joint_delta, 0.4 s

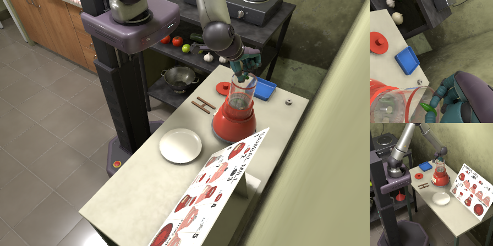R joints -4 36 -16 113 -106 -54 5, 497 63 259, 42 6 -91, -18 98 -1, 0, tips 18 35 106, 19 57 108, 7 44 67, -10 41 60, -21 40 54. Torso joints 847. Base. Camera 738 -569 803, -40 51 -77, 79 62 0

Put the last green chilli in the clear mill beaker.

R501510506499516507487499t500502499i500498499m500500500r500500501l501500500 B500500500
